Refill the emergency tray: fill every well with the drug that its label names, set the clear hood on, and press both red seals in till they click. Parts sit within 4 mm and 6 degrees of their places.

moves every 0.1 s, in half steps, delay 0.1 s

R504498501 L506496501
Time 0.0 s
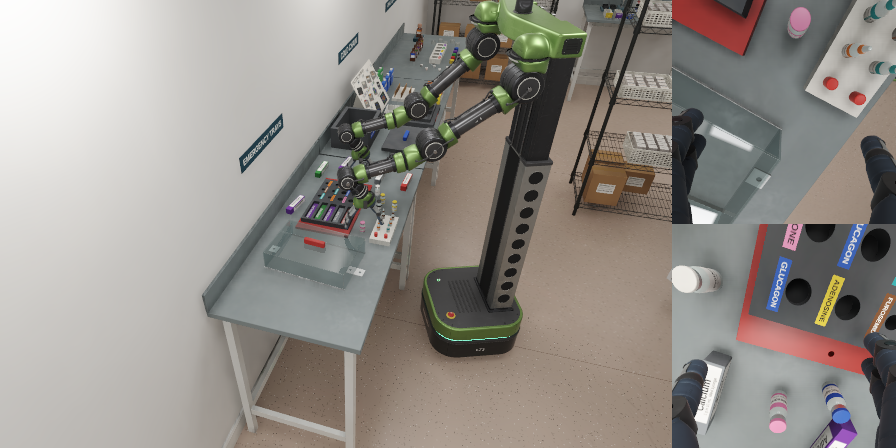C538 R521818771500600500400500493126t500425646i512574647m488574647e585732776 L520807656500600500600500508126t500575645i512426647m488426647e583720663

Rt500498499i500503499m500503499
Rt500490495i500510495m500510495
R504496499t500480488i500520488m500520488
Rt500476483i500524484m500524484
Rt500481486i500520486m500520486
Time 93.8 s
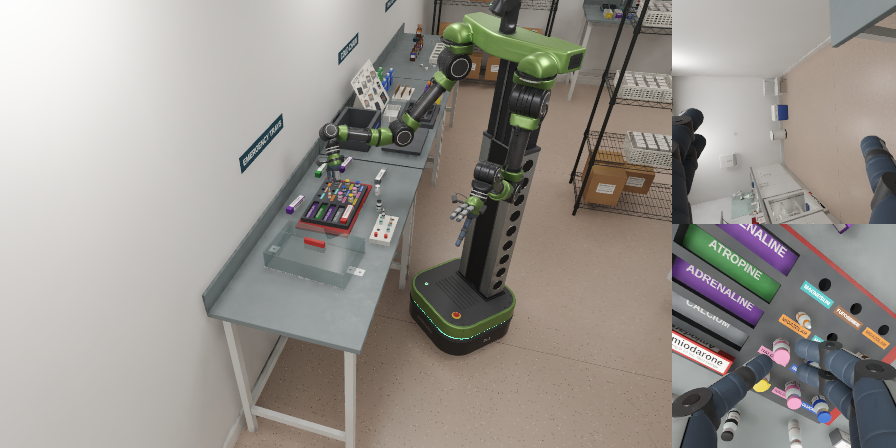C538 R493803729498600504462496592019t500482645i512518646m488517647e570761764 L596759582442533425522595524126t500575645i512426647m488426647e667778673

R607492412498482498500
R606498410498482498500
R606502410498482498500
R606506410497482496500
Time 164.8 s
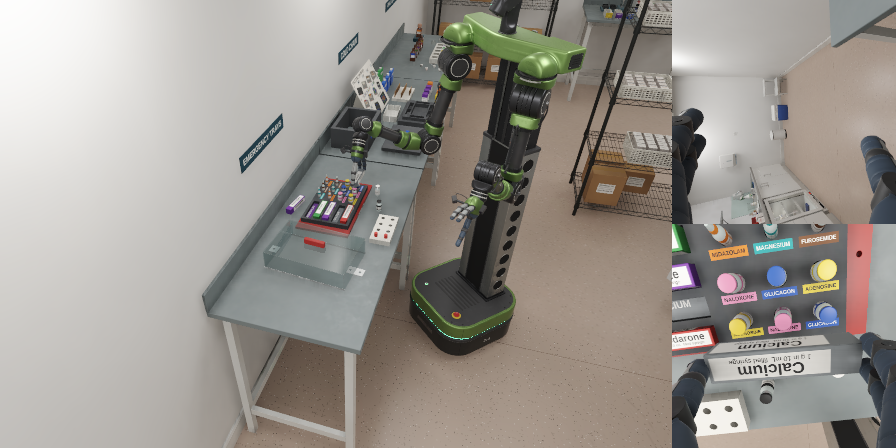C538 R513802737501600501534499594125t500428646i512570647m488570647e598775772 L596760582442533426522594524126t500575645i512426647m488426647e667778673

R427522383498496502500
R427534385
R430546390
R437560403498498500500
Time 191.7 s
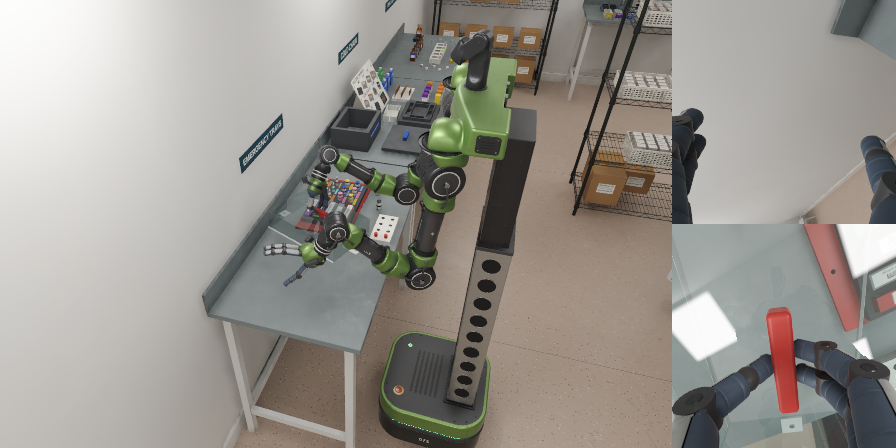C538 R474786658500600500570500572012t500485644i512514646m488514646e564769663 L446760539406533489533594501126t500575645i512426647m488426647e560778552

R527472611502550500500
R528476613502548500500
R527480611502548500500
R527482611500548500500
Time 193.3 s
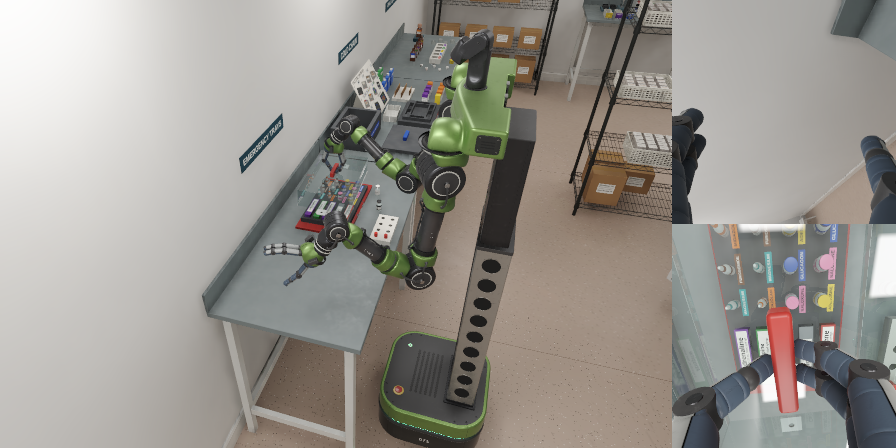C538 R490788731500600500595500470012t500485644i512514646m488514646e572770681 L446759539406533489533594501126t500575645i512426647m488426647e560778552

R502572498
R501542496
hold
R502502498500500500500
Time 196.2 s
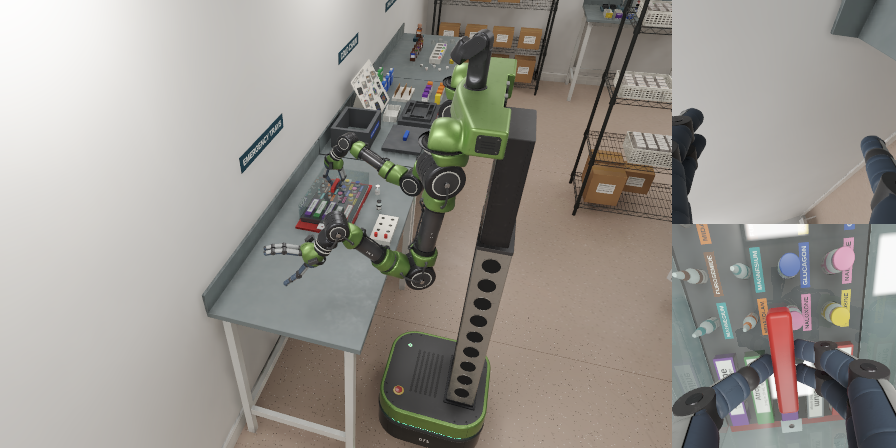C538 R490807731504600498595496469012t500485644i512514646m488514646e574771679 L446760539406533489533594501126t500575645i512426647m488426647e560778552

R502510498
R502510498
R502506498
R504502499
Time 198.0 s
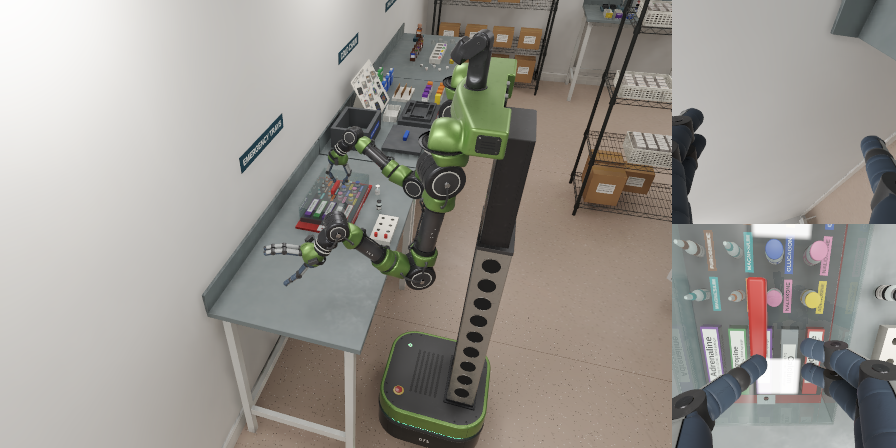C538 R497795720503600500599496488028t500477645i512522647m488522646e579774674 L446760539406533489533595501126t500575645i512426647m488426647e560778552

R565492406498450502500
R565498406498450500500
R565504406498452500500
R563508408498452500500
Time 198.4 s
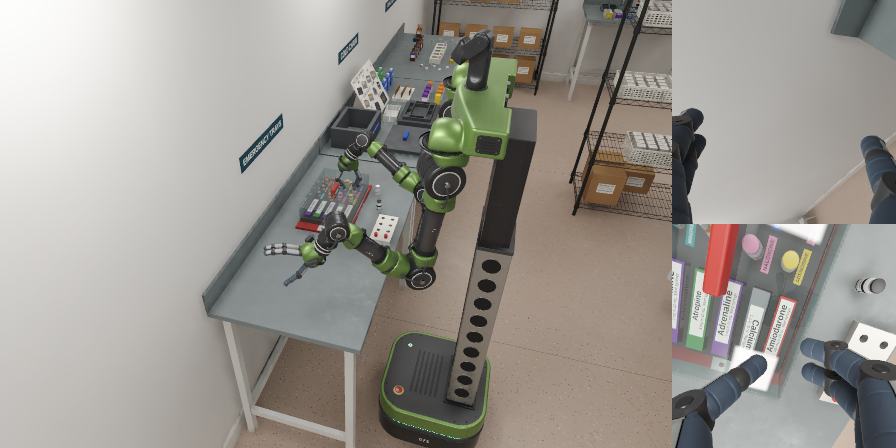C538 R508794704502600500598498517028t500477645i512522647m488522646e590777666 L446759539406533489533595501126t500575645i512426647m488426647e560778552

R563512406498452500500
R563516408498450502500
R563522406498452502500
R565528407498452502500
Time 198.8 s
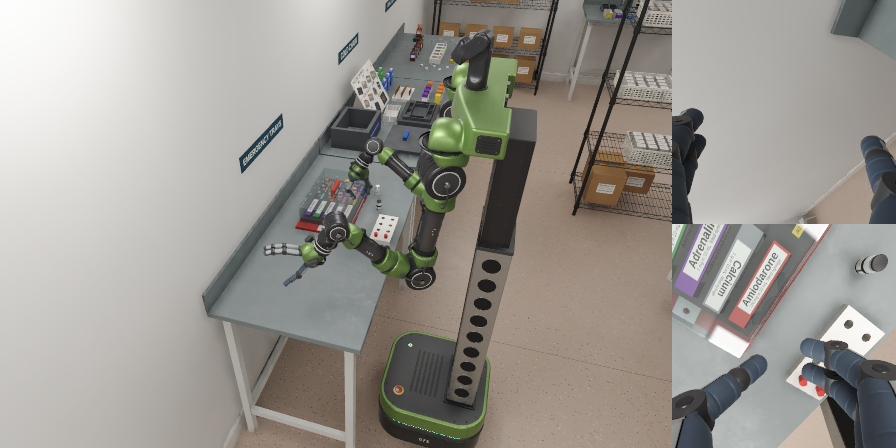C538 R518797688501600501589499545028t500477645i512522647m488522646e602778659 L446760539406533489533595501126t500575645i512426647m488426647e560778552

R565538407498452500500
R563550410498452500500
R557566417498456500500
R549576429498464500500
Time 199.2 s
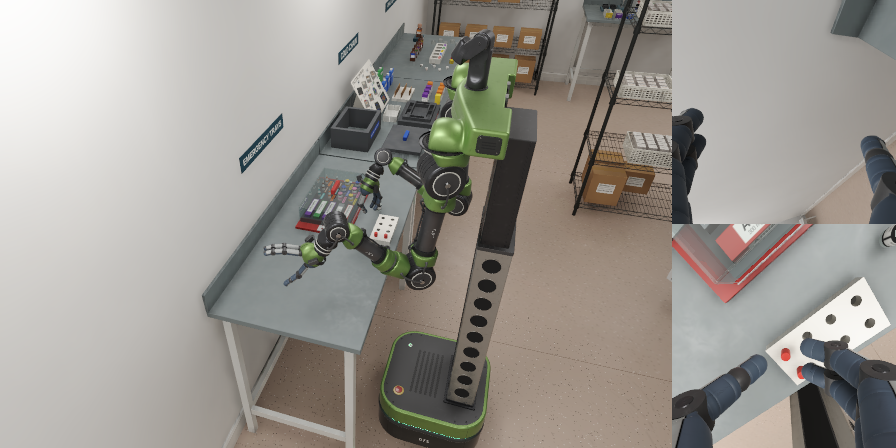C538 R529805672500600501574499568028t500477645i512522647m488522646e617777653 L446760539406533489533595501126t500575645i512426647m488426647e560778552

R534574451498476500500
R520562472498486500500
R508540488
hold
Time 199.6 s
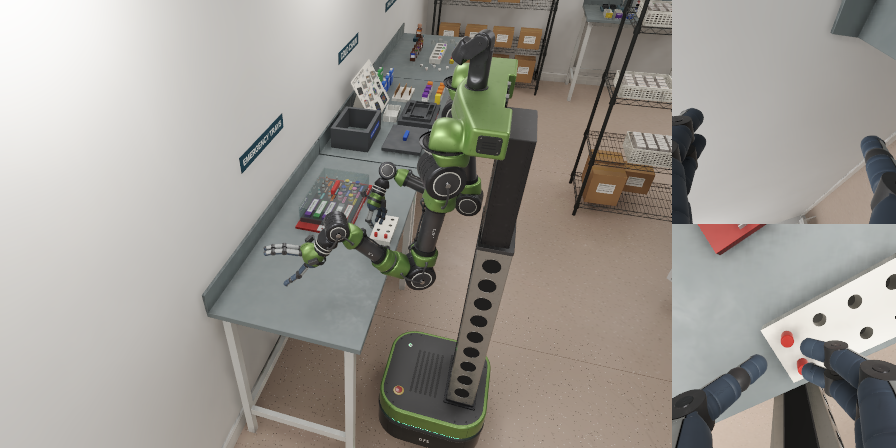C538 R533816666501600500565500576028t500477645i512522647m488522646e624776651 L446760539406533489533595501126t500575645i512426647m488426647e560778552

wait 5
R502500502
hold
R502500502
hold
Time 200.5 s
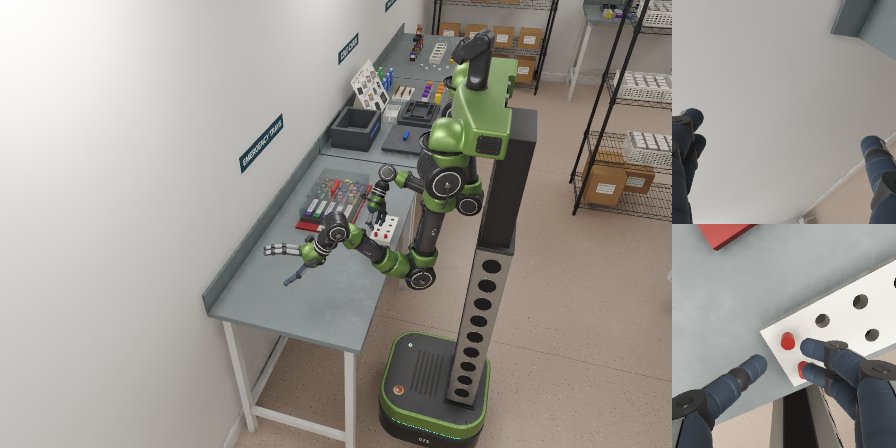C538 R533817666500600500565500576028t500477645i512522647m488522646e624776651 L446760539406533489533595501126t500575645i512426647m488426647e560778552

hold
R504510501i500499500m500499500
R505522503t500507498i500494498m500495498
R504538501t500503500i500496500m500497500
R502546502t500506499i500495499m500496499
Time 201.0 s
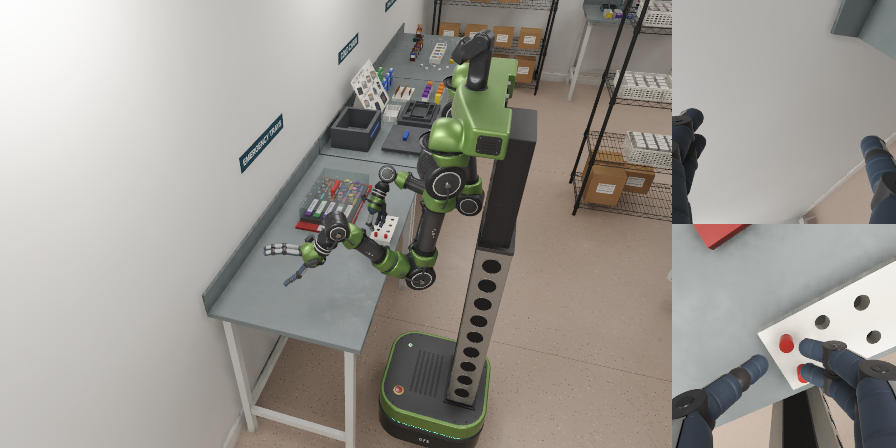C538 R533820666500600500565500576021t500481644i512518646m488519646e625776650 L446760539406533489533594501126t500575645i512426647m488426647e560778552

R502546500t500513495i500489497m500489497
R502538500t500501500i500498500m500499500
R502522500t500507498i500494498m500494499
R504510499t500493503i500506502m500505502
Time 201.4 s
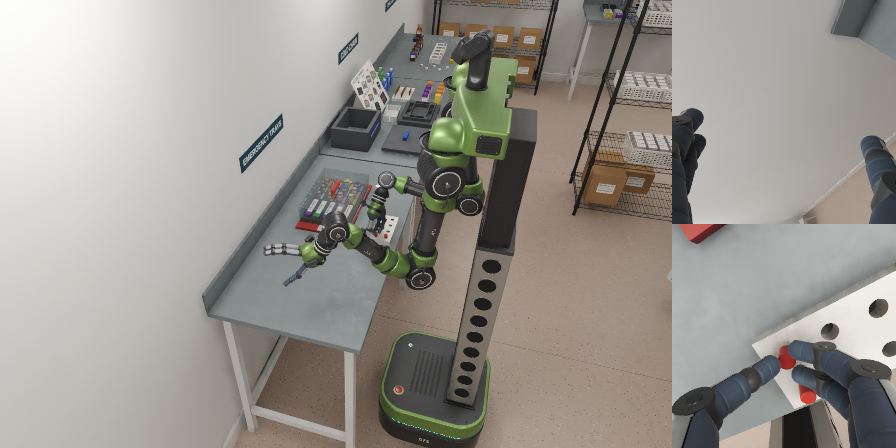C538 R533827666501600500565500576010t500487643i512513645m488514645e625776650 L446760539406533489533594501126t500575645i512426647m488426647e560778552

Rt500494503
Rt500492503m500505502
Rt500496501m500502501
Rt500499500
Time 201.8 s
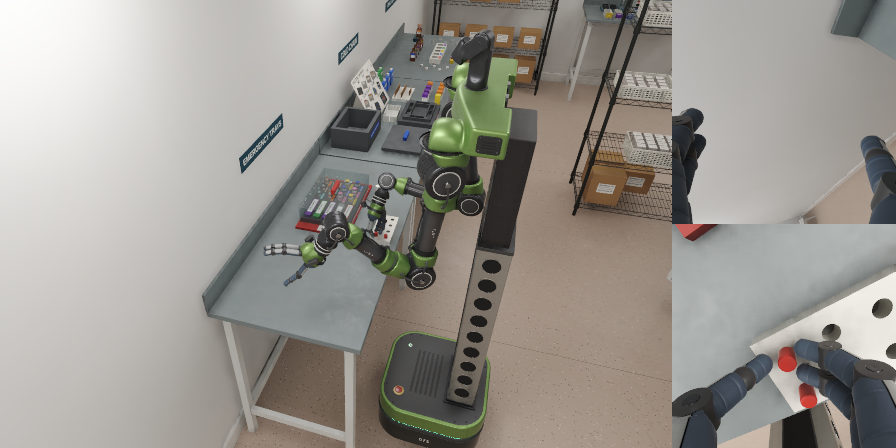C538 R533828666500600500565500576021t500480646i512518646m488518647e626776650 L446760539406533489533594501126t500575645i512426647m488426647e560778552

Rt500505500i500496500m500495500
R500500500
Rt500505500i500495500m500495500
Rt500505500i500495500m500495500
Rt500505500i500495500m500495500
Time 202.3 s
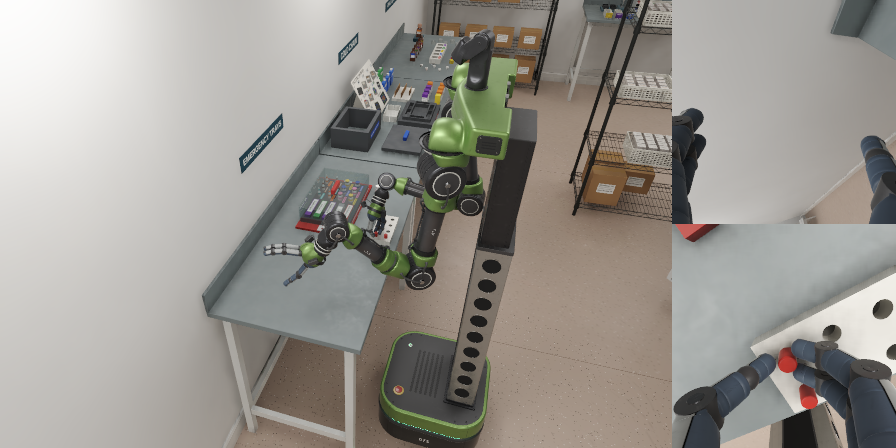C538 R533828666500600500565500576011t500485646i512514646m488513647e625776650 L446760539406533489533594501126t500575645i512426647m488426647e560778552

Rt500505500i500495500m500495500
Rt500502499i500499499m500498499
Rt500505498i500497499m500496498
Rt500508496i500495498m500494497
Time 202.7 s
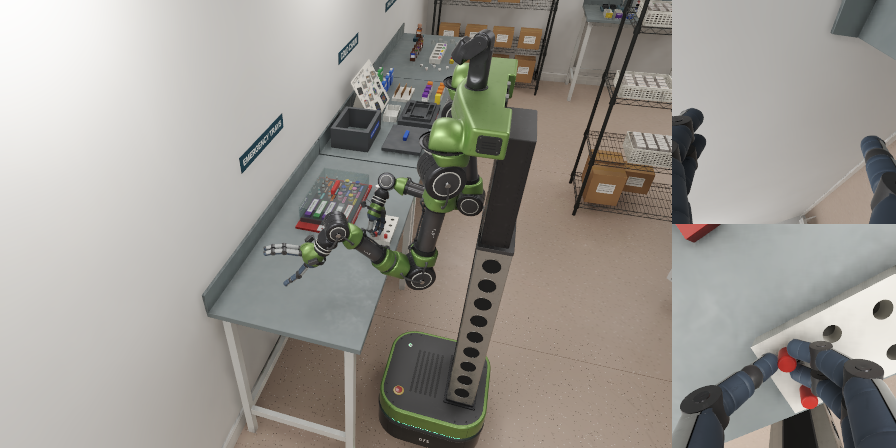C538 R533828666500600500565500576007t500487646i512511647m488512647e625776650 L446760539406533489533594501126t500575645i512426647m488426647e560778552

Rt500509496i500493498m500492497
R502490500i500494497
R504472499i500493497m500492497
R504446499t500508497
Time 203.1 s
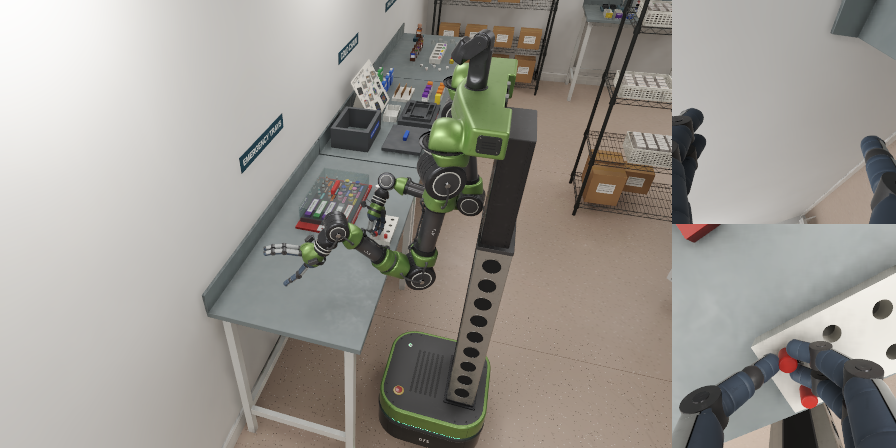C538 R533826666500600500565500576005t500489645i512511646m488511647e625776650 L446760539406533489533594501126t500575645i512426647m488426647e560778552

R502418500i500494498
R510398510500504500500
R521388527500512500500
R537390550500522500500
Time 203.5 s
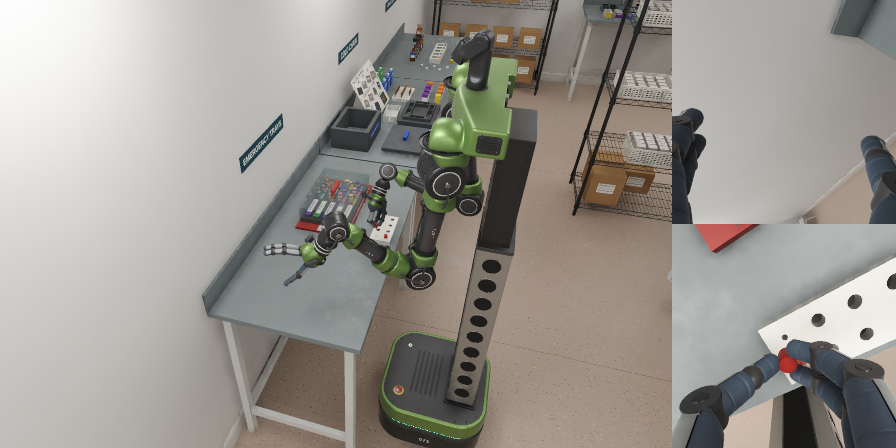C538 R534811668500600500567500574005t500489645i512511646m488511647e624776650 L446760539406533489533594501126t500575645i512426647m488426647e560778552

R549402571500530500500
R558416587500538500500
R560430601500542500500
R560442609500546500500
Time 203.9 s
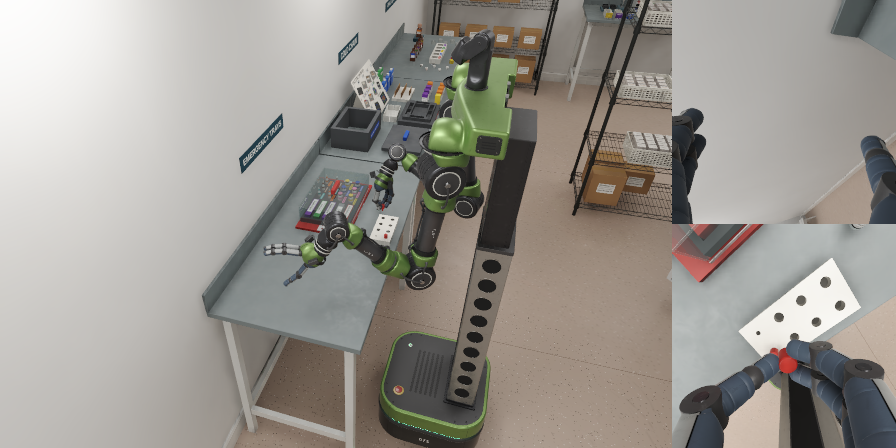C538 R543796681499600500581501559005t500489645i512511646m488511647e621776646 L446759539406533489533595501126t500575645i512426647m488426647e560778552

R557452616500546498500
R551458621502548498500
R544464626502548498500
R535468630502548500500
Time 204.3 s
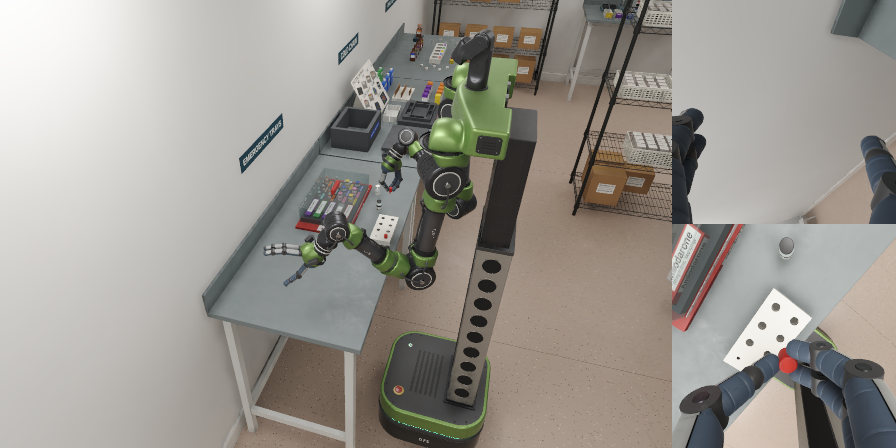C538 R551788701499600499594501535005t500489645i512511646m488511647e611778648 L446760539406533489533594501126t500575645i512426647m488426647e560778552

R523474634502546500500
R511478636502544500500
R497484636500542498500
R481488635500538498500
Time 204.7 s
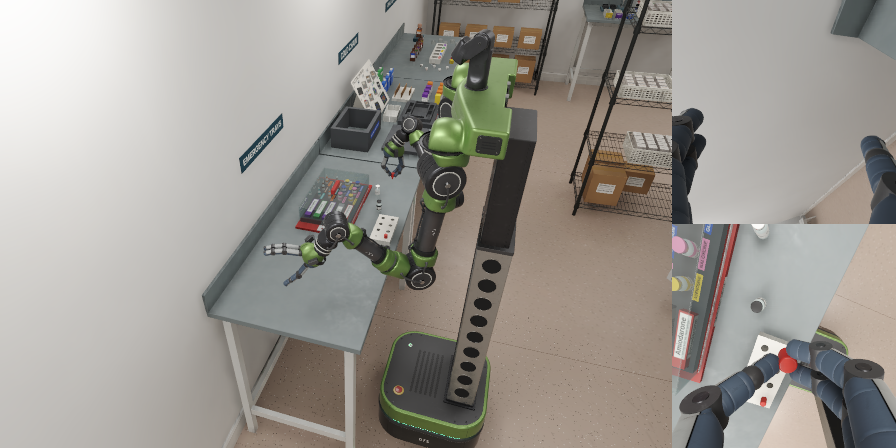C538 R554784724499600499600501509005t500489645i512511646m488511647e602778663 L446759539406533489533595501126t500575645i512426647m488426647e560778552

R464492632502534500500
R449496625502530500500
R435502619502526500500
R422508609502522500500
